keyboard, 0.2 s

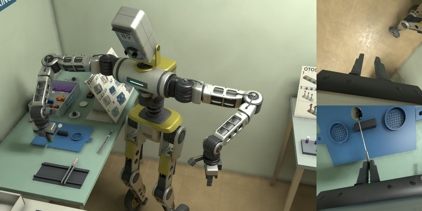R -582 1215 1310, 4 99 17, 97 0 -23, 6. L 203 1157 979, 0 100 -1, 1 1 100, 29. Base. Camera 2105, -1 61 79, 100 1 0

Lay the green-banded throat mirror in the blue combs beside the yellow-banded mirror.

R> a14 r7 w47 x6
